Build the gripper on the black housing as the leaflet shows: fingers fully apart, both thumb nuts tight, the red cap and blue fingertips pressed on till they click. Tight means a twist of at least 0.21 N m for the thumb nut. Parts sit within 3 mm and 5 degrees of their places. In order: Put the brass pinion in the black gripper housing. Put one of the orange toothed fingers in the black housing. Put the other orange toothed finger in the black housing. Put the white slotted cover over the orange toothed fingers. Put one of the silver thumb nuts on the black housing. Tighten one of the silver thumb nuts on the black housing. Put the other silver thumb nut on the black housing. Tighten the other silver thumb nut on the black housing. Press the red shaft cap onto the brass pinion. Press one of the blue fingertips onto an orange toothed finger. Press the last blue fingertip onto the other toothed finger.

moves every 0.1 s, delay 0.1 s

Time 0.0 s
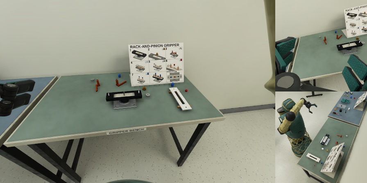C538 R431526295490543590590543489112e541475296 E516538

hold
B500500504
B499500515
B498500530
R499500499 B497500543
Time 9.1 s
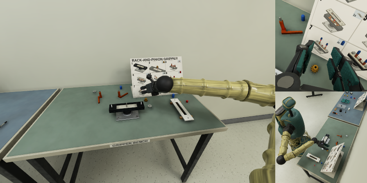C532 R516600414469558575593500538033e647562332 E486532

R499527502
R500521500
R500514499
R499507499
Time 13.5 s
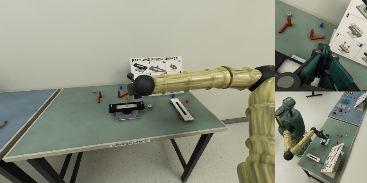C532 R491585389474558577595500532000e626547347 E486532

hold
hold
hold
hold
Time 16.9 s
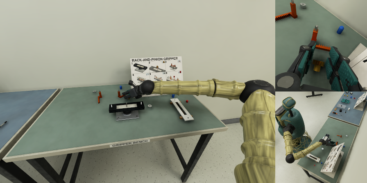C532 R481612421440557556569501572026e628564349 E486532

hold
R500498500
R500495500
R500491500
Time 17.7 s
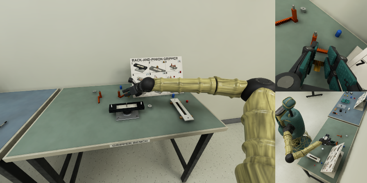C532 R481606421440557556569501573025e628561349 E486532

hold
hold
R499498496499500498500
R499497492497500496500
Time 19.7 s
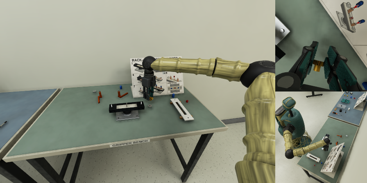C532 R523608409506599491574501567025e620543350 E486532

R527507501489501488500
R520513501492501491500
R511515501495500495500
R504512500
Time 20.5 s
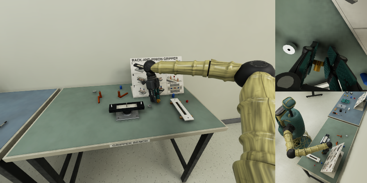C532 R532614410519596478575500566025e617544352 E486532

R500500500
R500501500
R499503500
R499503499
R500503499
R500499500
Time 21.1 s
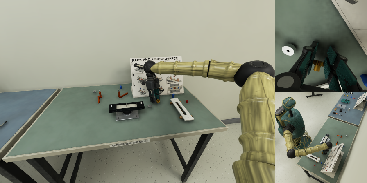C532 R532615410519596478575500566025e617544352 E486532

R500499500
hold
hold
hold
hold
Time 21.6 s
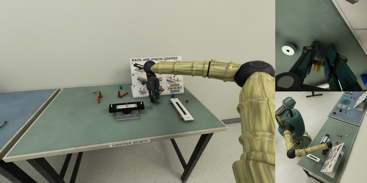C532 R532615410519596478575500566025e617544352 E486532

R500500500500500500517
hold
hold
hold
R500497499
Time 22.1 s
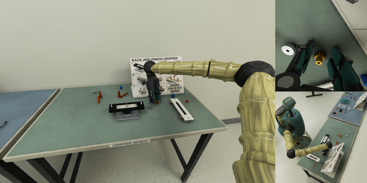C532 R532615410519596478575500566043e617544352 E486532

R500493499501500500500
R500489499503501502503
R500488498507502504500
R501490497510504506504
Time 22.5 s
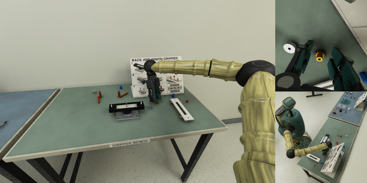C532 R532612409517597481575499566046e620543349 E486532

R502491497513504508500
R502492497514504508504
R502492496514505508500
R501492496515505509504
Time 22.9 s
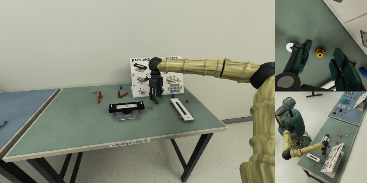C532 R533608408506600500580495560054e631543341 E486532

R501492497515505509500
R502492497515505509503
R502492496514505509500
R502492496514504509504
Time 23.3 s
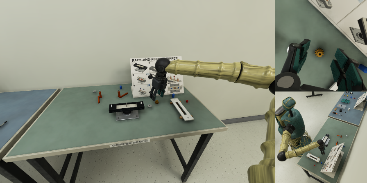C532 R534605407493597523585493552061e643546332 E486532

R502492497515504509500
R502492497515505509500e521516481
R502492496514505509500
R501493497514504508500
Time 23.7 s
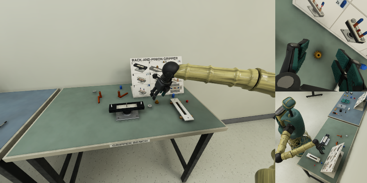C532 R535601406484588545589494544065e652552324 E486532

R501492497515504508500
R502492496515505509500
R502492496514505509500
R502493497513504508500
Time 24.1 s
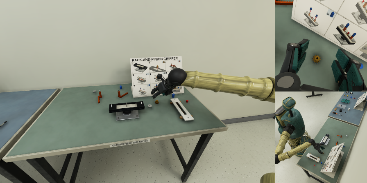C532 R536598404477573564593497537065e659558316 E486532

R501495498511503506500
R501498498508502505500
R500502498505502503500
R500504499503501501500
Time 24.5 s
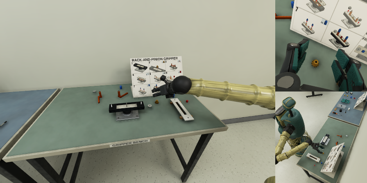C532 R537596403474561575595500532065e662562313 E486532

hold
hold
hold
R498503502500500500488
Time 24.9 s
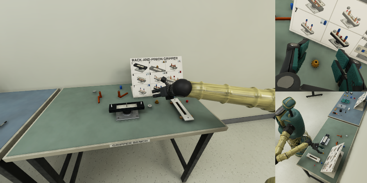C532 R537597403474559576595500532066e662562313 E486532

R497507505500500500468
R496513508
R496519510500500500473
R497522507
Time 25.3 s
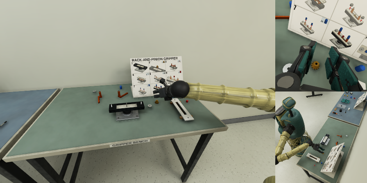C532 R535603407474559576595500532027e660563315 E486532

R498520503
R499514500
R500508500
R500504500
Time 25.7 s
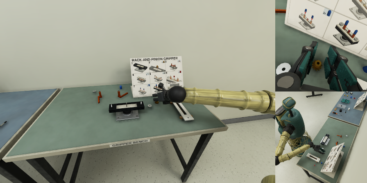C532 R535609408474559576595500532027e660564317 E486532

hold
hold
R499499499500500500473
hold
hold
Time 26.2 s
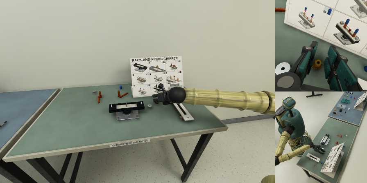C532 R535610407474559576595500532019e660564317 E486532

R500500500
hold
hold
R499498500
R499495500
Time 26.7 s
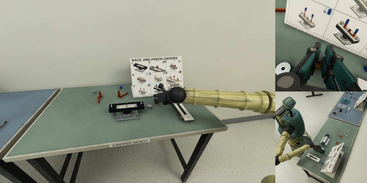C532 R535610408474559576595500532013e660564317 E486532

R500491500
R500486499
R499486500
R499490500
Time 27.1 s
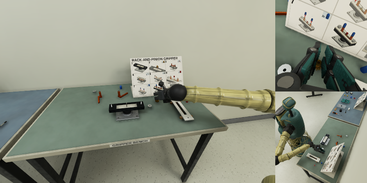C532 R535605408474559576595500532013e660563316 E486532

R499494500
hold
hold
hold
R500494499
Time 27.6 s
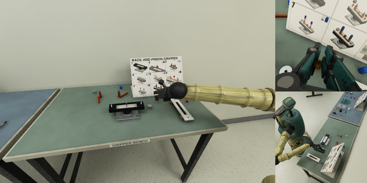C532 R535603408474559576595500532013e660562316 E486532

R499488499
R496478498
R490471495e495491505
R477473488
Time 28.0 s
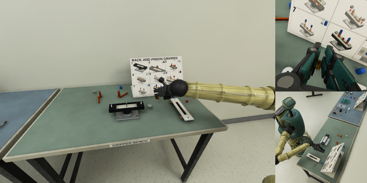C532 R534596407474559576595500532013e659559317 E486532

R464479482
R458485479
R457488477
R458489477
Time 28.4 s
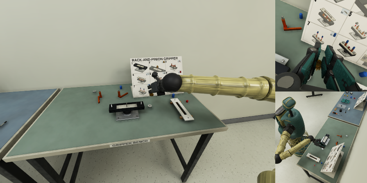C532 R518588399474559577595500532013e648549327 E486532

R458489478e464478528
R457489478
R458489478
R459489478
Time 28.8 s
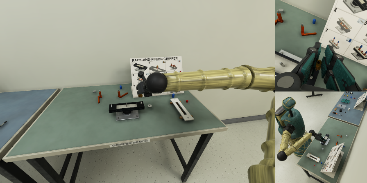C532 R500583389474559576595500532013e632539339 E486532

R462491479
R470501485
R480510490
R491512495
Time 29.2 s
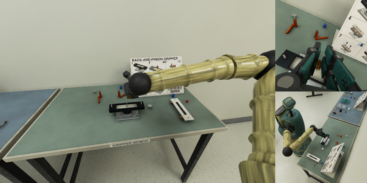C532 R485582381474559576595500532013e618532347 E486532

R497509498
hold
R500501500
hold
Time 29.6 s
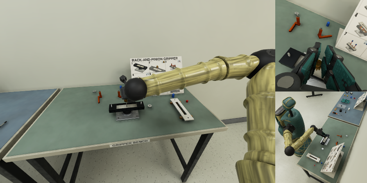C532 R483585381474559576595500532013e616533348 E486532

hold
R500500500
hold
R500500500
R500500500
hold
R500500500
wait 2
R499501500
R499503501
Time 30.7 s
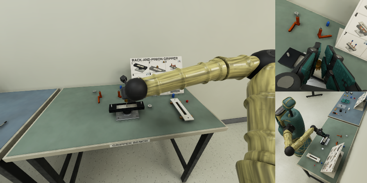C532 R483585381474559576595500532013e617533348 E486532

R499505501e498505503
R499505501e498506503
R499505501
R499505500
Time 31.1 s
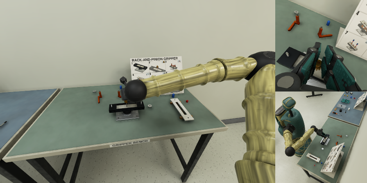C532 R483588381474559576595500532013e616535349 E486532

R499505500
R500505500
R500505500
R500505500
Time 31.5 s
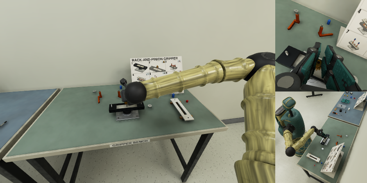C532 R483590382474559576595500532013e616536350 E486532

R499506500
R499505500
R500505500
R500505500
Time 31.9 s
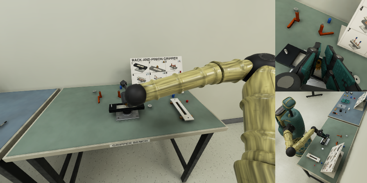C532 R483593382474559576595500532013e615537350 E486532

R499505500
R499504500
R500505500
R500505500
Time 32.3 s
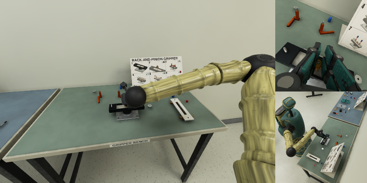C532 R483595382474559576595500532013e615538351 E486532

R500505500
R499505500
R499505500
R500505500
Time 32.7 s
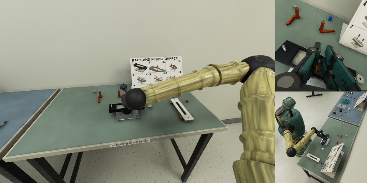C532 R483597382474559577595500532013e615539351 E486532

R500500500
hold
hold
hold
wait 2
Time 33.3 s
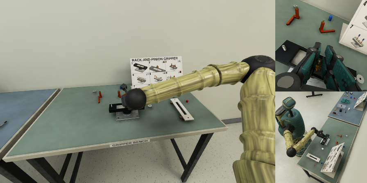C532 R483597382474559576595500532013e615539351 E486532

R499500500500500500517
hold
hold
hold
R500499500
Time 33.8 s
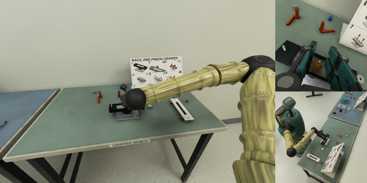C532 R483597382474559576595500532030e615539351 E486532

R500495500
R499491502500500500512
R495491512500496500500
R490494525501491500528
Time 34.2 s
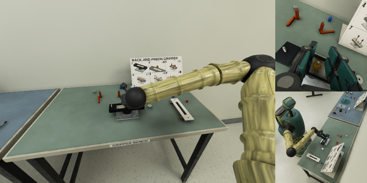C532 R482594383473559576594500533036e616538351 E486532

R486497537501487501500
R483499543501484501520
R482499546502483501500
R483499547502483502500
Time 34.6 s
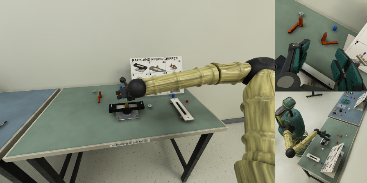C532 R476593399459558570586500551075e618541350 E486532

R483499545502483502500e500512504
R484500543502484502500e496508505
R486501537502486502500e493502505
R489500529501489501500e492500505
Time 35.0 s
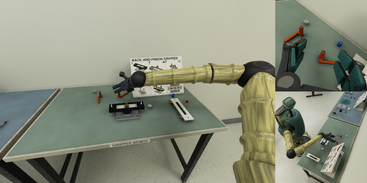C532 R469593419442556559571500570074e616544352 E486532

R493501519501493501500e494501504
R497505510501497501500
R499505503
hold
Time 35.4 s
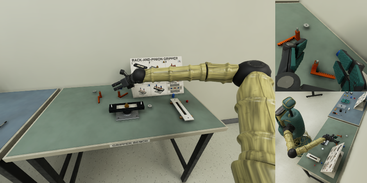C532 R466595426436555554565500576074e615545353 E486532

hold
hold
R499504501500500500480
R497508502500500500460
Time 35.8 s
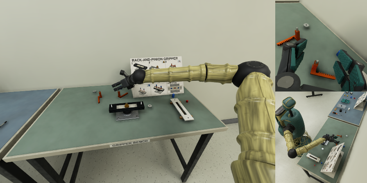C532 R466596426436554554565500576074e614545354 E486532

R495515503500500500460
R495521503500500500462
R496523502
R498521500
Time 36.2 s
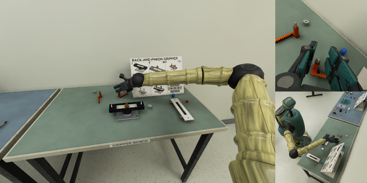C532 R465604427436555554565500576025e612550356 E486532

R499514500
R499508500
R499503499
R500501499
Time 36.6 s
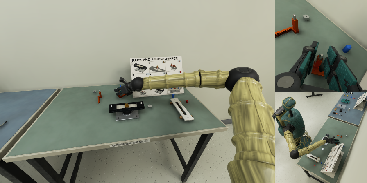C532 R464609427436554554565500576025e612552357 E486532

hold
R500500500500500500475
hold
hold
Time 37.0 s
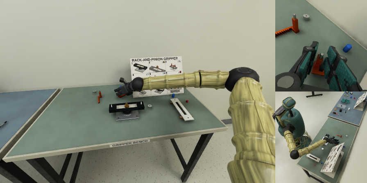C532 R464609427436554554565500576011e612552357 E486532

hold
hold
R499497500
R499493500
